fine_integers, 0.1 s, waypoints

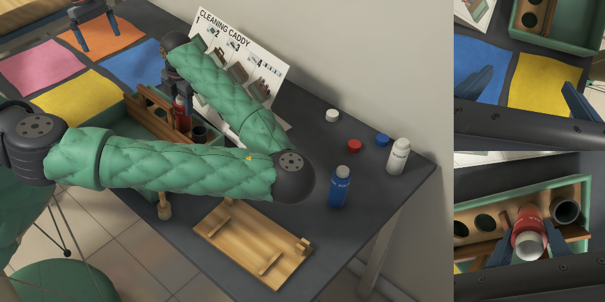R 524 -301 941, 0 -1 -100, -24 -97 1, 47. L 584 37 1025, -9 -39 -92, -98 22 0, 110. Base. Camera -372 -985 1929, 59 35 -72, 51 -86 0
52421,-30150,94121,31106,-3792,36,4741,58439,3699,102475,17461,-21830,3644,11000,0,0,0

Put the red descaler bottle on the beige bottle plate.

52421,-30150,93121,31206,-3831,-75,3737,58457,3702,102468,17505,-21791,3663,11000,2,-5,1
